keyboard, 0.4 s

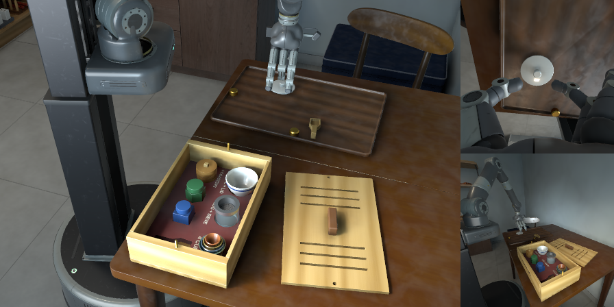R 180 867 1451, -1 100 -2, -21 -3 -98, 53, tips 0 -39 161, 30 125 157, 0 37 164, -30 125 157. Base. Camera 936, 0 64 77, 100 -1 0

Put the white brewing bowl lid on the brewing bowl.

> f6 s1 x15 thumb 0 10 -3 middle 0 -11 -4
